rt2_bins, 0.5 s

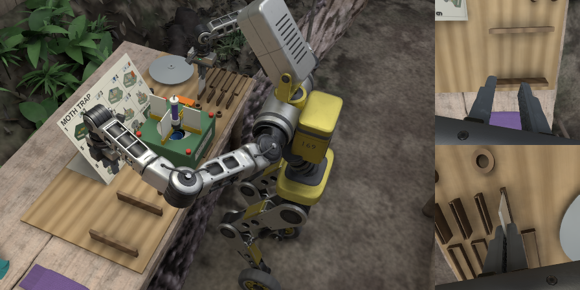R 464 -250 124, 0 0 -100, 100 1 0, 2. L 456 420 284, 0 0 -100, -97 25 0, 29. Base. Camera -113 1003 1289, 24 -60 -76, -92 -40 3

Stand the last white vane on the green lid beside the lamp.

0 128 131 175 128 128 128 255 128 128 128 128 128 128 189 128 128 128
